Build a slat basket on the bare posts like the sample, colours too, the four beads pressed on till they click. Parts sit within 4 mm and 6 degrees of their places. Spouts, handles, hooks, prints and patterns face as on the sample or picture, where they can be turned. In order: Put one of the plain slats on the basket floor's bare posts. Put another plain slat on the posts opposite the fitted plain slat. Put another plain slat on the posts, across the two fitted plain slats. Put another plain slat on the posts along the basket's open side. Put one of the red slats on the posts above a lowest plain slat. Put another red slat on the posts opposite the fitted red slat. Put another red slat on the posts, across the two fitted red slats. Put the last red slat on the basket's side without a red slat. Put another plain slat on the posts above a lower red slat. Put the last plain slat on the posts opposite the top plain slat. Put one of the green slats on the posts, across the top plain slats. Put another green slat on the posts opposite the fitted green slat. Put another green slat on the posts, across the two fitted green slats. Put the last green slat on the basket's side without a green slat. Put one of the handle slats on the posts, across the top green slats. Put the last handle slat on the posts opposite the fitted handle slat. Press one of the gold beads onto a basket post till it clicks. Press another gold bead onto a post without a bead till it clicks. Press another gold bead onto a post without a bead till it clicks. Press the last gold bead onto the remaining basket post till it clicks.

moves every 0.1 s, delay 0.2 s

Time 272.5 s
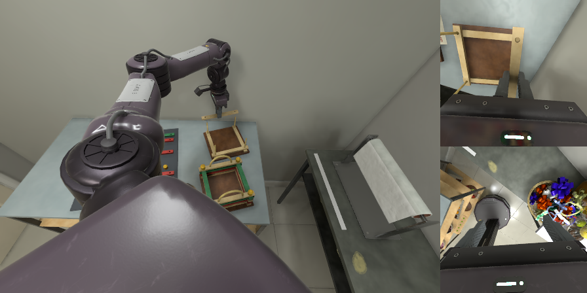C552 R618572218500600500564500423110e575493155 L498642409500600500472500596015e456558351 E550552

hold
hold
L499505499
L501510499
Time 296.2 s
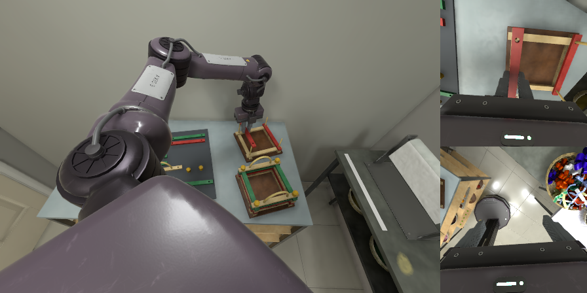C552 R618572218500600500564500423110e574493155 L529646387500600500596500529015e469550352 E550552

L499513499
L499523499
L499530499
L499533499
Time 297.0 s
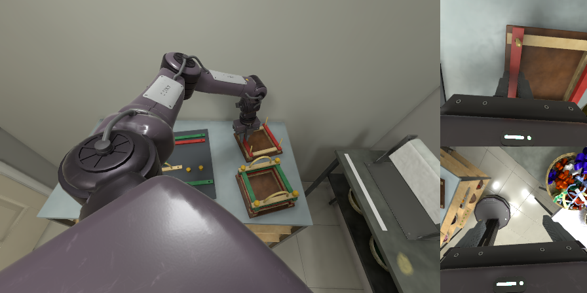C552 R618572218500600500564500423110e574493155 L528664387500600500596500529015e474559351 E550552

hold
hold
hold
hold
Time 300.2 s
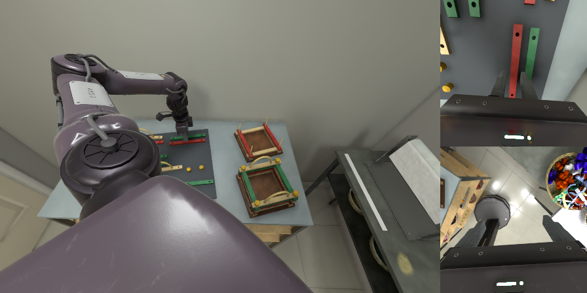C552 R618572218500600500564500423110e575493155 L457662390500600500487500599025e423552337 E550552

hold
hold
L500508498
L500518498
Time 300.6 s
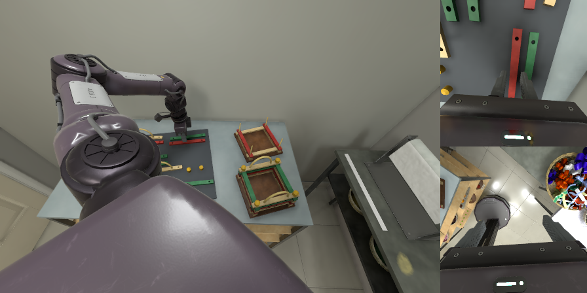C552 R618572218500600500564500423110e575493155 L456662390500600500488500599025e422552337 E550552

L500519498
L500514499
L500507498
hold
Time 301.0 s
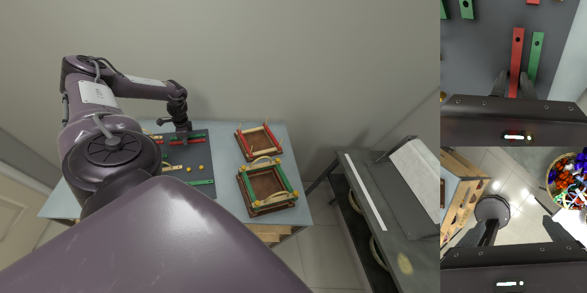C552 R618572218500600500564500423110e575493155 L456670390500600500488500599025e426554339 E550552

hold
L499498499500499500474
hold
hold
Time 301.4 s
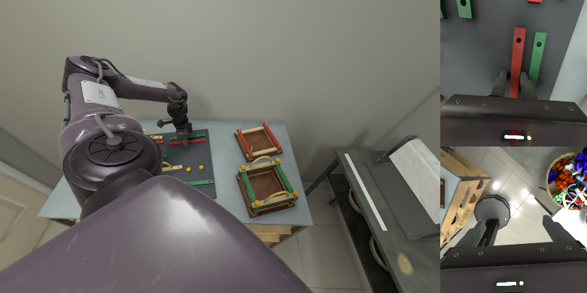C552 R618572218500600500564500423110e575493155 L456671390500600500487500599025e426554340 E550552

hold
hold
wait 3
L500490499
L502480498
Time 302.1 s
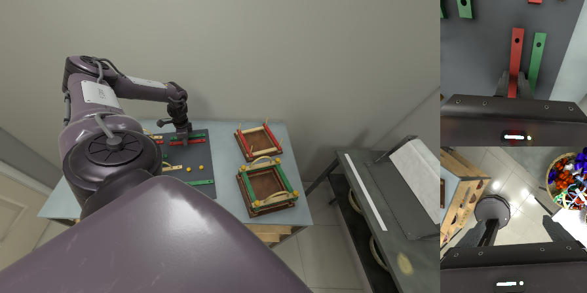C552 R618572218500600500564500423110e575493155 L456670390500600500487500599015e426554340 E550552

L511470496
L521463495500499500500
L534466493500498500500
L543474490500497500500
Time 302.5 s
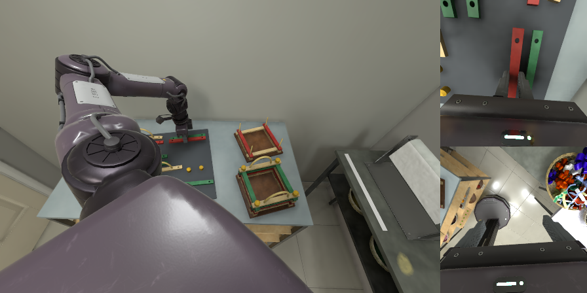C552 R618572218500600500564500423110e575493155 L460661389500600500487500599015e423552337 E550552

L548482490500497501500
L550486490500498500500
L550489489500498500500e527499516
L550490489500497500500e532499517
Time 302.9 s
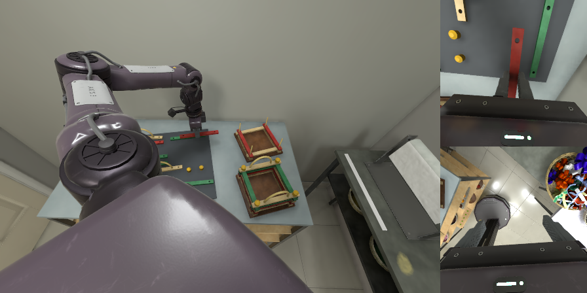C552 R618572219500600500564500423110e575493156 L479650386500600500483500598015e429553342 E550552

L550491489500497500500e534498516
L550493488500498500500e537501514
L551493489500498500500e540502513
L551495489500497500500e543502511
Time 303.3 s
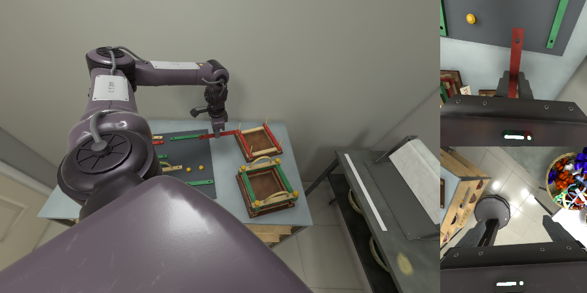C552 R618572218500600500564500423110e575493155 L501646382500600500479500598015e443552348 E550552

L550495489500497499500e543502509
L550495488500498499500e544499506
Re501500502 L550495489500498499500e550491503
L550495490500498500500e552490499
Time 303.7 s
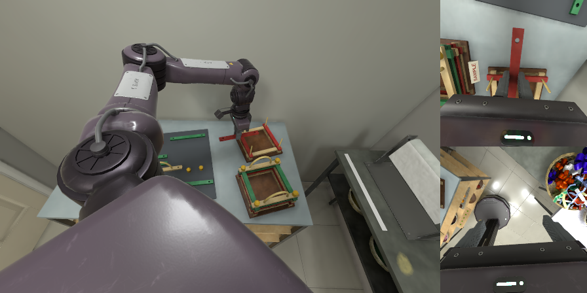C552 R618572218500600500564500423110e574494155 L524645377500600500475500597015e461552352 E550552

L546496491501498500500e548494497
L539499491
L523503494500499499500
L508507497
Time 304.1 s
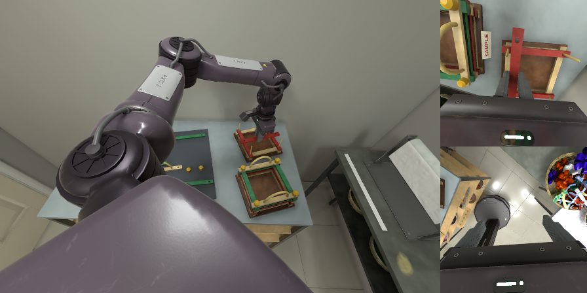C552 R618572218500600500564500423110e574493155 L545643373500600500472499596015e481549351 E550552

hold
hold
L499500500
hold
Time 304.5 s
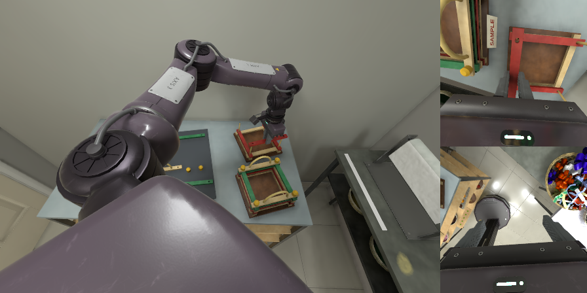C552 R617572218500600500564500423110e574493155 L550645372500600500471500596015e483550350 E550552

hold
hold
L498499499
L498500499
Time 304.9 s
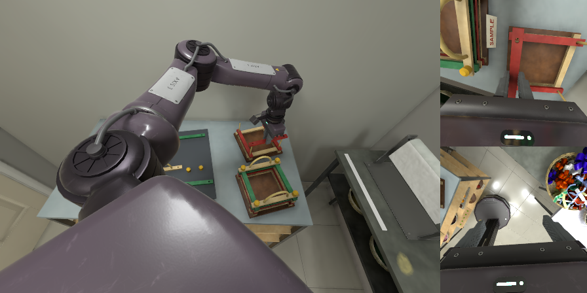C552 R617572218500600500564500423110e574493155 L550645372500600500471500596015e483551350 E550552

L497503500
L497506500500500501500
L498507500
L500511499
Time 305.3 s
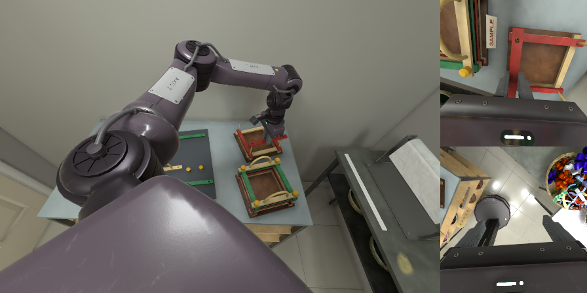C552 R617572218500600500564500423110e574493155 L549647372500600500471500596015e484551350 E550552

L500520499
L499526499
L499527500
L498521500
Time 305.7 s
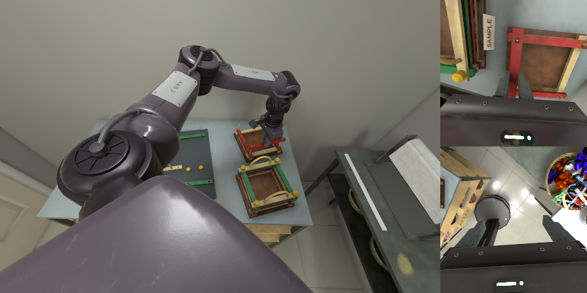C552 R618572218500600500564500423110e574493155 L549654372499600500471500596015e486556349 E550552

L499512499
L499504499500500499510
L498501499
hold
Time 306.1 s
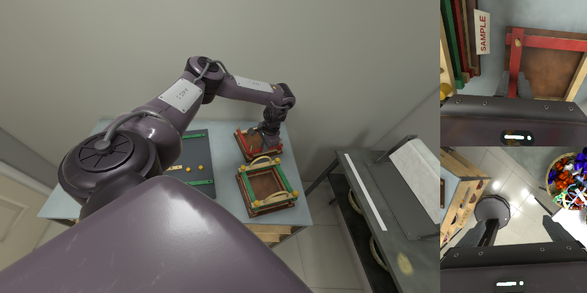C552 R617572218500600500564500423110e574493155 L550662372500600500471500596015e487559349 E550552

hold
hold
hold
hold
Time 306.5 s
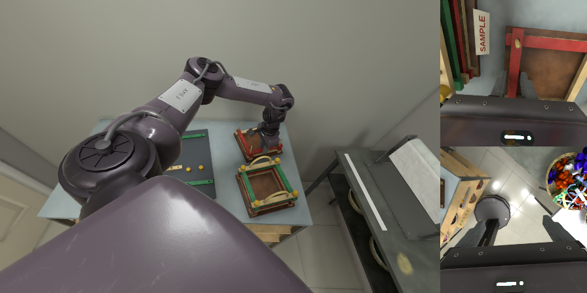C552 R618572218500600500564500423110e574493155 L549662373500600500471500596025e487559349 E550552

hold
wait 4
L499490500
L498479500
L494465499
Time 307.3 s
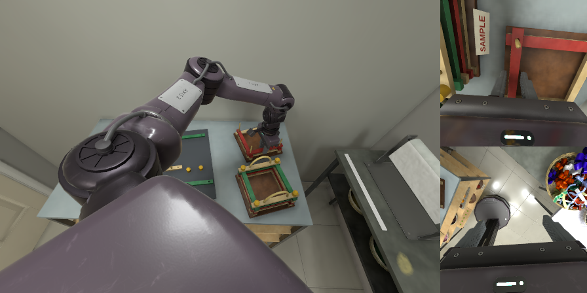C552 R617572218500600500564500423110e574493155 L549661373500600500471500596025e487558349 E550552

L487456500e482477505
L470464502500501500500
L454480504500502501500
L447494505500502500500
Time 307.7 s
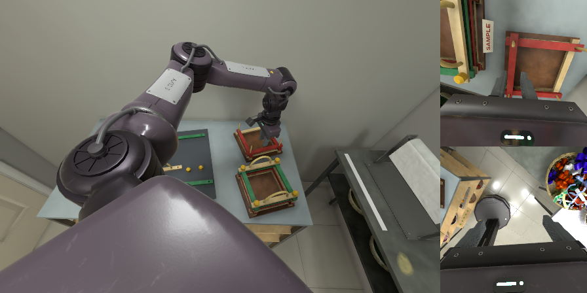C552 R617572218500600500564500423110e574493155 L542645373500600500472500596025e476550352 E550552

L446503506500502500500
L446506505
L446507505500502500500
L445507504
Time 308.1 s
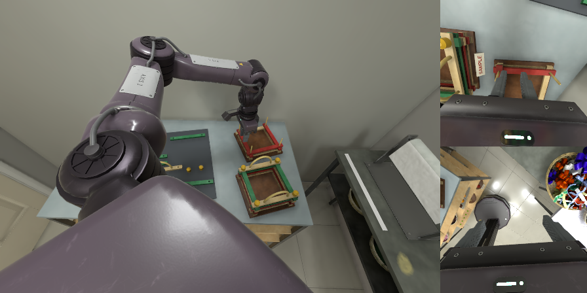C552 R618572218500600500564500423110e574493155 L520644376500600501474499597025e455549351 E550552

L445506504500502501500
L446506505
L446506505500501500500
L447506505500502500500
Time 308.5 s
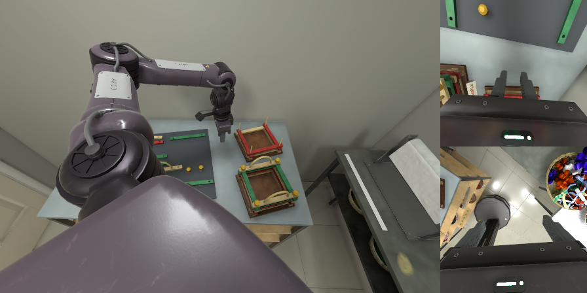C552 R618572218500600500564500423110e574493155 L495648378500600500477500597025e435551345 E550552

L446506505500502500500
L446506505500501500500
L446506504500501500500
L447506504500502500500
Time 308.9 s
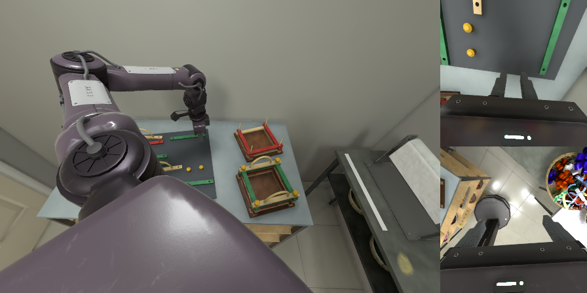C552 R618572218500600500564500423110e575493155 L471651381500600500480500598025e421551336 E550552

L447506505e482502481
L447506505500502501500e485503482
L447506504
L447506504501502500500
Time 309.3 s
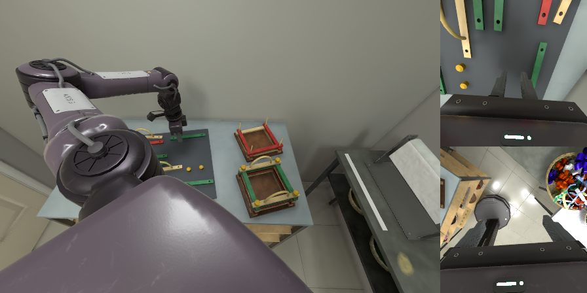C552 R618571219500600500564500423110e575493156 L447654383500600500483500598025e412552327 E550552

L446507504501502500500
L446507504
L447507505500501500500
L452507505500502500500
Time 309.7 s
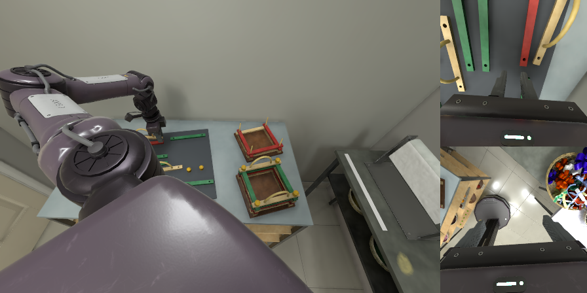C552 R618572219500600500564500423110e575493156 L424658386500600500485500599025e408551323 E550552

L458508504
L470507502
L483505500
L493502499
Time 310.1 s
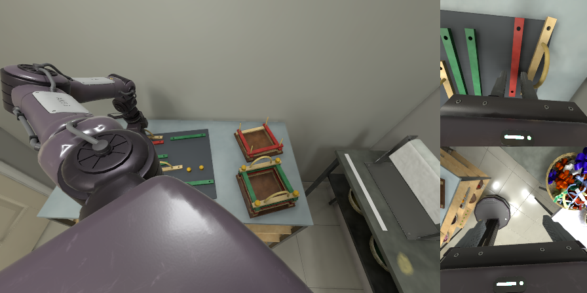C552 R618572219500600500564500423110e575493156 L405662388500600500487500599025e410551325 E550552

hold
hold
hold
hold
hold
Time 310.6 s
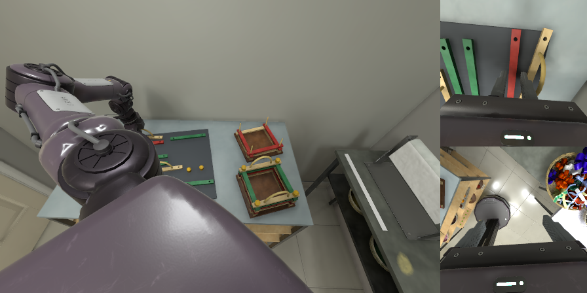C552 R618572218500600500564500423110e575493156 L403662388500600500487500599025e410551325 E550552

hold
L501499498
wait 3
L501508498
L501517498
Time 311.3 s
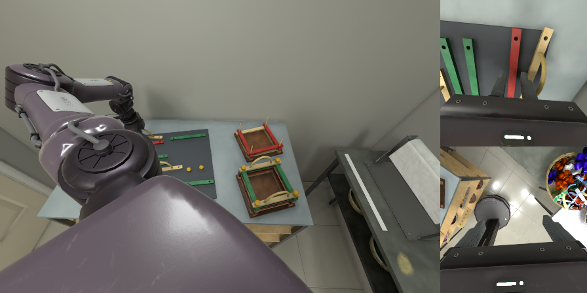C552 R618572218500600500564500423110e575493156 L404662388500600500487500599025e410551325 E550552

L500518498
L500513499
L500507498
L500501498
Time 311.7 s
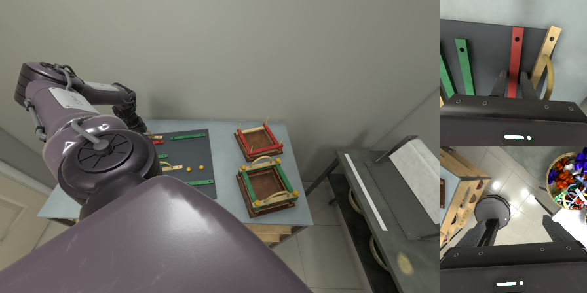C552 R618572218500600500564500423110e575493156 L404670387500600500487500599025e413552329 E550552

hold
L499498498500500500474
L500499499
hold
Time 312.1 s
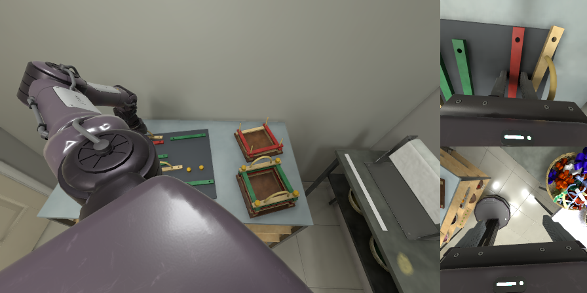C552 R618572218500600500564500423110e575493156 L404670387500600500487500599025e413552329 E550552

L500499499
hold
hold
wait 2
L500489499
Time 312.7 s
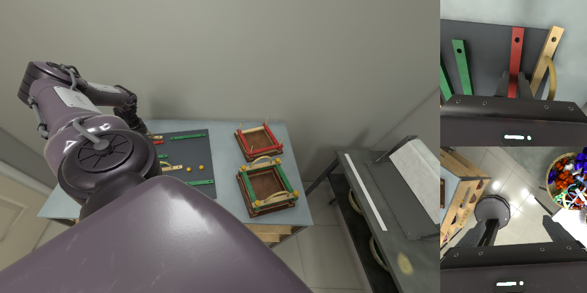C552 R618572218500600500564500423110e575493156 L404670387500600500487500599015e414552329 E550552

L502476499
L511464500500499500500
L521456502500498500500
L533461505500498500500
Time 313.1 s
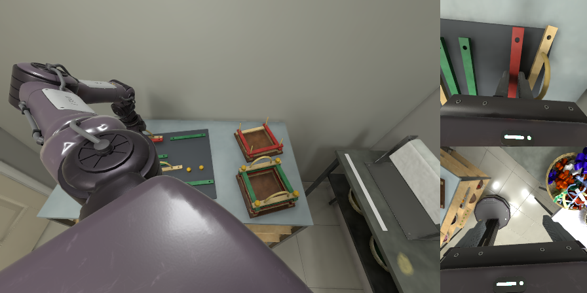C552 R618572218500600500564500423110e575493155 L406661388500600500486500599015e409551324 E550552

L544472508500498500500
L552482510500498500500
L554489510500498500500
L554492510500498500500
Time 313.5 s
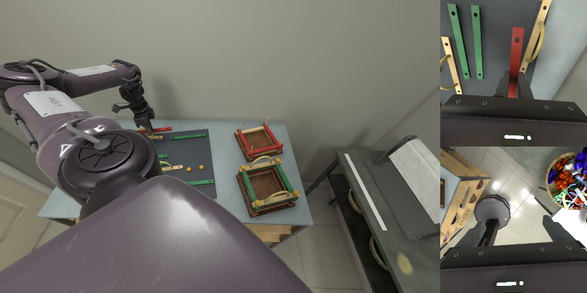C552 R618572219500600500564500423110e575493156 L424648392500600501483499599015e410550325 E550552

L554493510500498500500
L554494509500497500500
L553494509
L553494509500498499500
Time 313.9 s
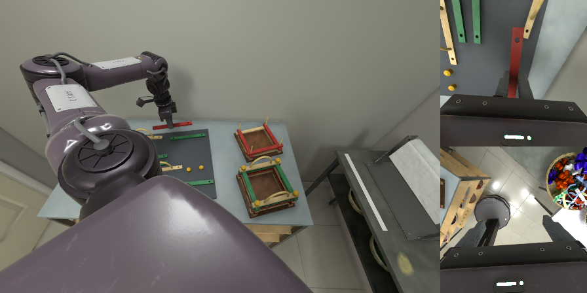C552 R618572218500600500564500423110e575493156 L448645396499600500479499598015e418551334 E550552

L554494509500498499500
L554494510500498500500
L553494510500497500500e540500520
L554494509e544498520
